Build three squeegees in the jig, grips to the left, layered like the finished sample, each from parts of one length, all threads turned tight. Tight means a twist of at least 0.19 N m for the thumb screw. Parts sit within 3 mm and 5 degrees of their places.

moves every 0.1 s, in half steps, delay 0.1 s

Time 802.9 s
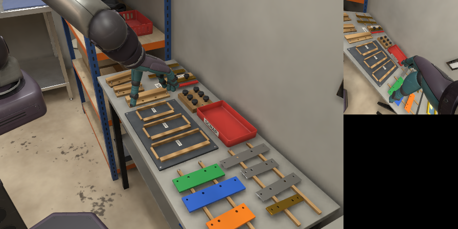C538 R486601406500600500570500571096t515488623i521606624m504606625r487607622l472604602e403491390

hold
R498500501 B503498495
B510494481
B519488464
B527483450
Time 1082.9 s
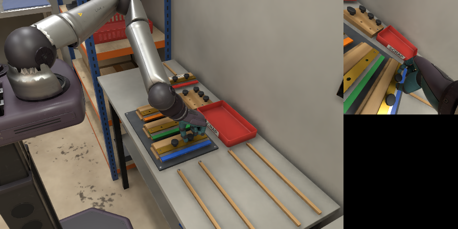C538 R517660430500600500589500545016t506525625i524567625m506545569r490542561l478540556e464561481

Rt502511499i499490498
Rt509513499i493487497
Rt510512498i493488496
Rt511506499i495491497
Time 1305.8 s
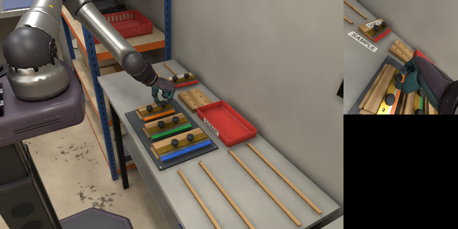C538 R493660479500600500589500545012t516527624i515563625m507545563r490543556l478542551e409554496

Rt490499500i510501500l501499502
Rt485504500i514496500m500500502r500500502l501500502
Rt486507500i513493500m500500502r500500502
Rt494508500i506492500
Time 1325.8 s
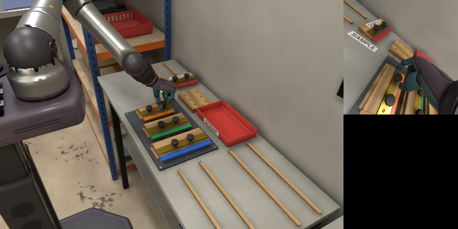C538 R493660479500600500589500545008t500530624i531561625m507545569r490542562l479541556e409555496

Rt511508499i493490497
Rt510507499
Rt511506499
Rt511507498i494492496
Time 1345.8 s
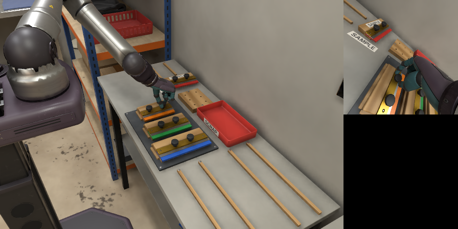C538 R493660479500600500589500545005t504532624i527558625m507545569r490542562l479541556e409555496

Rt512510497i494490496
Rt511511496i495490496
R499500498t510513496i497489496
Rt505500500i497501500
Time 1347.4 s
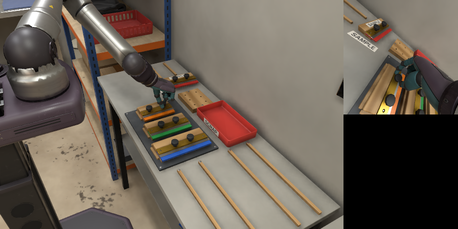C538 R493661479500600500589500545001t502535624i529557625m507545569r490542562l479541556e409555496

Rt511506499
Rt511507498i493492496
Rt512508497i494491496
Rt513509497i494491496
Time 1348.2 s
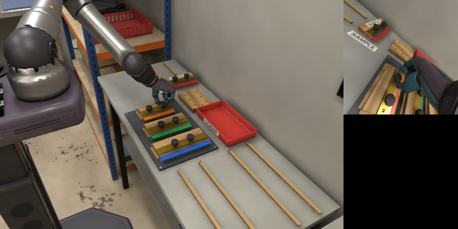C538 R493661479500600500589500545010t512528625i518562625m507545569r490542562l479541556e409555496

Rt502496499i499506500
Rt501496499i500506500
Rt497498500i505503500
Rt490501500i511499500
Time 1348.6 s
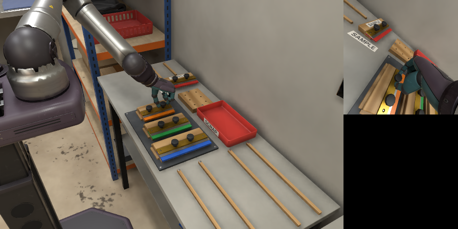C538 R493661480500600500589500545016t515524624i515566625m507545569r490542562l479541556e409555496

Rt485505500i514495500
Rt487507500i512493500
Rt495509500i504492499
Rt504511499i497489498
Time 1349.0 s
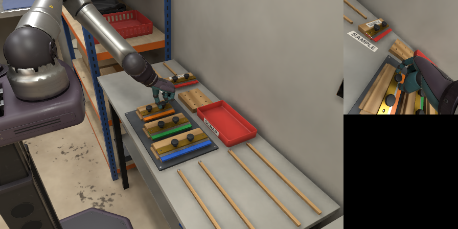C538 R493661480500600500589500545012t501527624i530563625m507545569r490542562l479541556e409555496

Rt510513498i493487496
Rt511508499i494490497
hold
Rt511506499i495492497
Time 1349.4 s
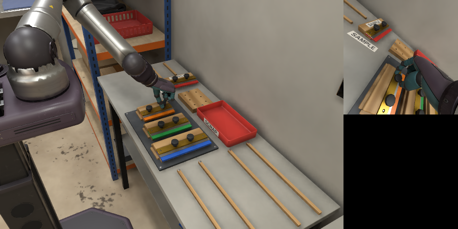C538 R493661479500600500589500545002t502534624i528557625m507545569r490542562l479541556e409555496

Rt511507498i494492496
Rt512508498i493491496
Rt512509497i493491496
Rt512510497i494490496
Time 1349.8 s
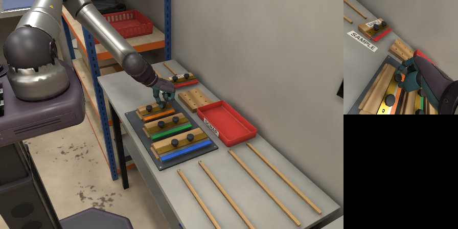C538 R493661479500600500589500545007t506531624i525560625m507545569r490542562l479541556e409555496

Rt511512496i495490496
Rt510513496
Rt505500500i497502500
Rt503497500i499504500
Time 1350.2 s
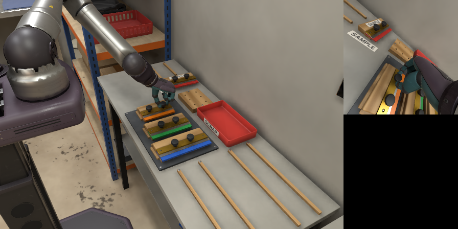C538 R493661479500600500589500545011t513528624i516562625m507545569r490542562l479541556e409555496

Rt502496500i499506500
Rt499497500i503504500
Rt492500500i508501500
Rt486504500i513496500
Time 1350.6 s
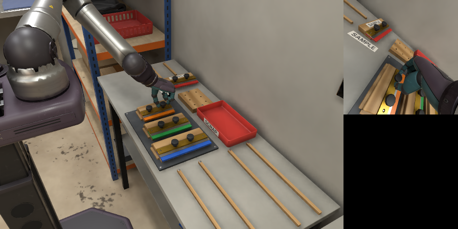C538 R493661480500600500589500545017t515524624i516567625m507545569r490542562l479541556e409555496

Rt486507500i514493500
Rt492508500i508492500
Rt501510499i500491498
Rt508512499i494488497
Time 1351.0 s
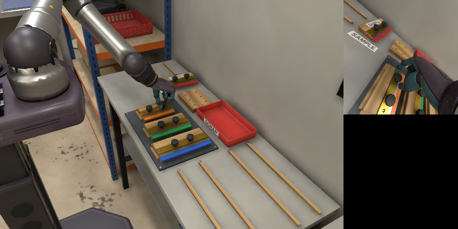C538 R493661479500600500589500545009t500529625i531561625m507545569r490542562l479541556e409555496

Rt510512498i493488496
Rt510507499i494491497
Rt510506499
Rt511506498i494492496
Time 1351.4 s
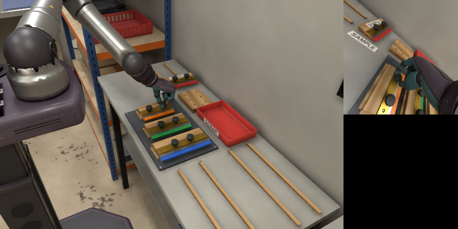C538 R493661479500600500589500545002t503534624i529557625m507545569r490542562l479541556e409555496

Rt512507498i494492496
Rt512508497i493492496
Rt512510497i493491496
Rt512511497i494490496
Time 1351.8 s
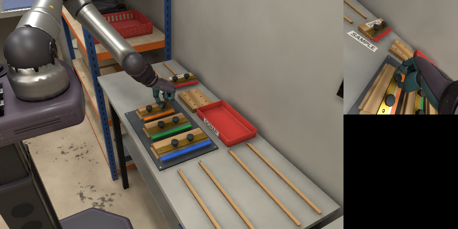C538 R493661479500600500589500545008t507530624i524560625m507545569r490542562l479541556e409555496

Ri496489496
Rt509513496
Rt503498499i498503500
Rt502496499i500506500
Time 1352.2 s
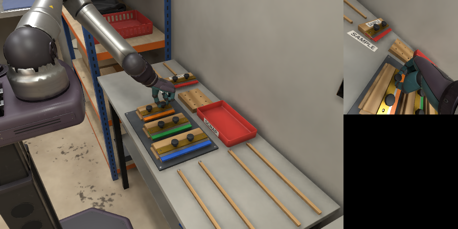C538 R493661479500600500589500545011t514527625i516562625m507545569r490542562l479541556e409555496

Rt500496500i501506500
Rt495498500i506503500
Rt488502500i511498500
Rt485506500i514494500
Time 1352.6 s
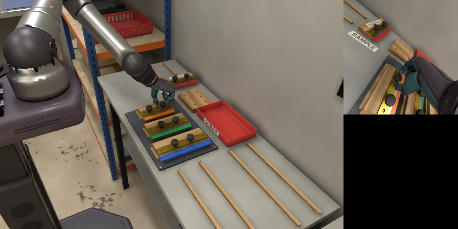C538 R493661480500600500589500545018t514523624i517567625m507545569r490542562l479541556e408555496

Rt489508500i511492500
Rt497510500i503492499
Rt506512500i496489498
Rt509513499i492487497
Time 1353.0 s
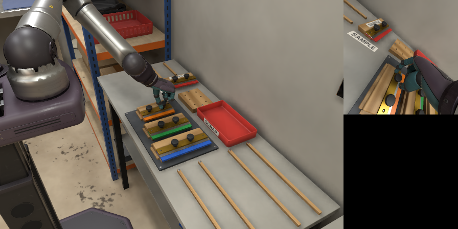C538 R493661479500600500589500545007t500531624i531560625m507545569r490542562l479541556e409555496

Rt511507499i494491497
hold
Rt511507498i495492496
Rt511508498i494492496
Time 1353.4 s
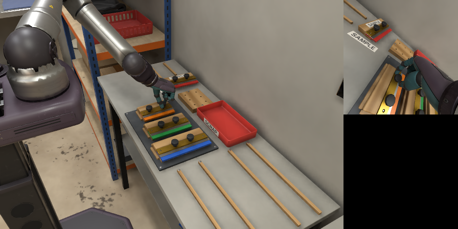C538 R493660479500600500589500545003t503533624i528558625m507545569r490542562l479541556e409555496

Rt511508498i493491496
Rt512509497i493491496
Rt512511497i494490496
Rt511512496i496490496
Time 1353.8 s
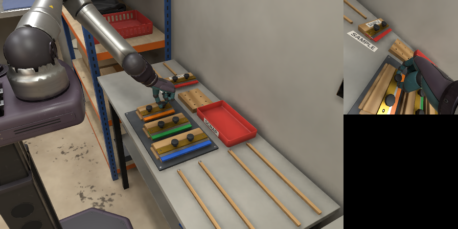C538 R493661479500600500589500545009t508529624i522561625m507545569r490542562l479541556e409555496

Rt509513496
Rt504499499i498502500
Rt502496500i498505500
Rt502496500i499506500
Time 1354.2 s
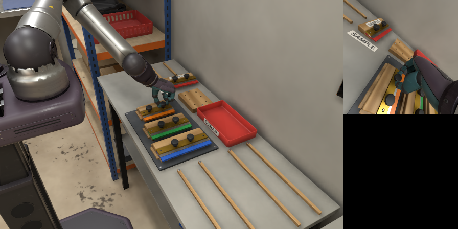C538 R493661479500600500589500545012t514527624i517562625m507545569r490542562l479541556e409555496

Rt497498500i503504500
Rt490501500i509500500
Rt486505500i514495500
Rt487507500i513493500
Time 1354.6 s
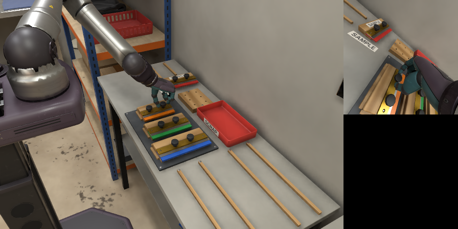C538 R493661480500600500589500545018t512524624i519567625m507545569r490542562l479541556e409555496

Rt494508500i506492500
Rt502510499i498490498
Rt508513499i493487497
Rt511508499
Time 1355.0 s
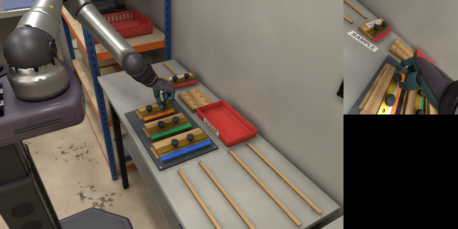C538 R493661479500600500589500545004t501532624i530558625m507545569r490542562l479541556e409555496

hold
Rt511507499i495492496
Ri494492496
Rt512508498i493492496
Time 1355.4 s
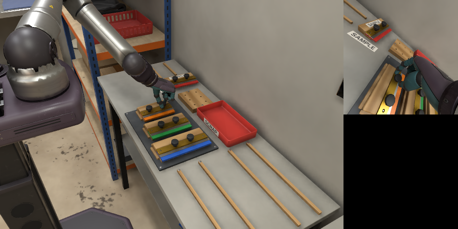C538 R493660479500600500589500545004t504533624i528557625m507545569r490542562l479541556e409555496

Rt512509497i493491496
Rt512510497i493490496
Rt511511496
Rt510512496i496489496
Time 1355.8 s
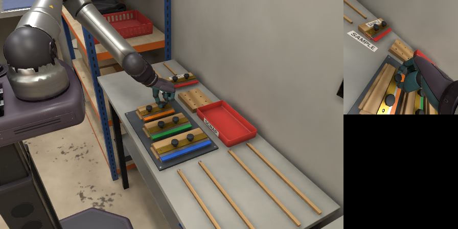C538 R493661479500600500589500545009t509529624i521561625m507545569r490542562l479541556e409555496

Rt505500500i496502500
Rt504498500i498504500
Rt502496500i499506500
Rt500497500i502504500
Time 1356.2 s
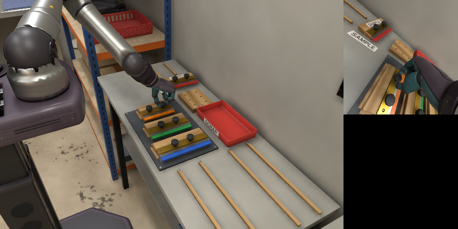C538 R493661479500600500589500545013t514526625i515563625m507545569r490542562l479541556e409555496

Rt493499500i507502500
Rt487503500i512497500
Rt485507500i514494500
Rt490508499i509492499
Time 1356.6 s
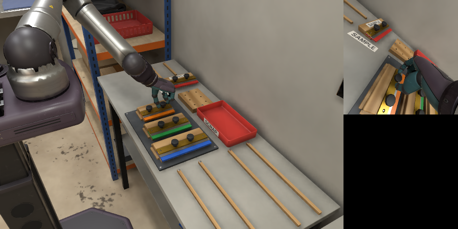C538 R493661480500600500589500545017t509524625i522567625m507545569r490542562l479541556e409555496

Rt500510499i502491498
Rt507512499i495488497
Rt510512499i493488497
Rt510507500i494491498
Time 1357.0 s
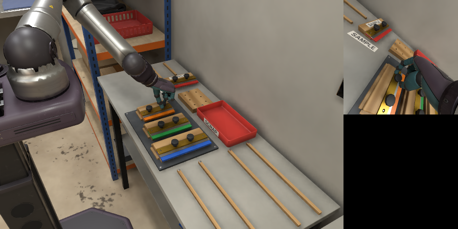C538 R493661479500600500589500545002t502534624i530557624m507545569r490542562l479541556e409555496

Rt510506499i494492497
Rt511506498
Rt511507498i494492496
Rt512508498i494492496
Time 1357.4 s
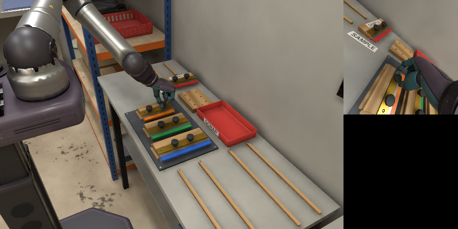C538 R493660480500600500589500545004t504532624i527558625m507545569r490542562l479541556e409555496

Rt512509497i493491496
Rt512511497
Rt512512496i496490496
Ri497489496
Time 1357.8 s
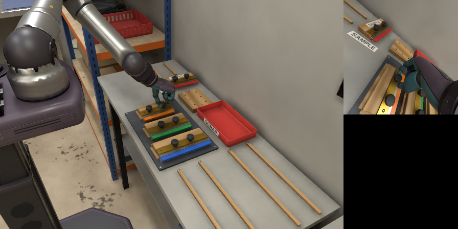C538 R493661480500600500589500545009t508529624i520561625m507545569r490542562l479541556e409555496

Rt507498500i497503500
R499500498t506495500i498506500
Rt504495500i500506500
Rt497497500i504504500
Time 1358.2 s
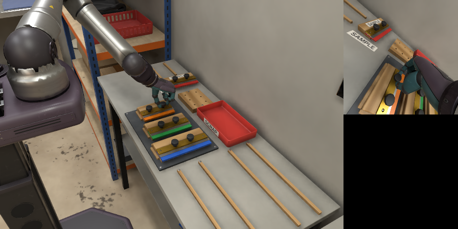C538 R493661479500600500589500545013t513526624i516564625m507545569r490542562l479541556e409555496

Rt489501500i510499500
Rt485505500i514495500
Rt487507500i512493500
Rt496509500i505492500
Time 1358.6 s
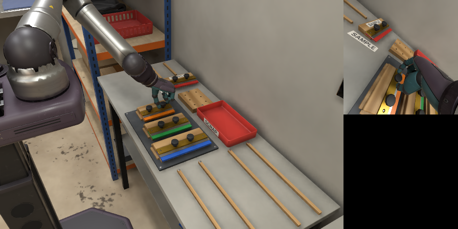C538 R493661480500600500589500545016t505525624i525566625m507545569r490542562l479541556e409555496

Rt505511499i497489498
Rt510513498i493487496
Rt511508500i494490497
Rt510507500
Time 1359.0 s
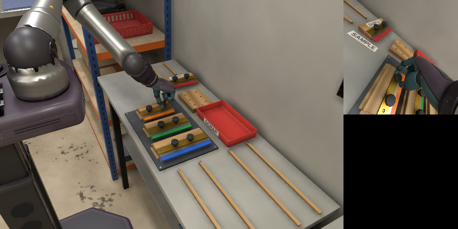C538 R493661479500600500589500545002t502534624i529557625m507545569r490542562l479541556e409555496

Rt510507499i494492497
Rt511507498
Rt512507498i493492496
Rt514507498i494491496
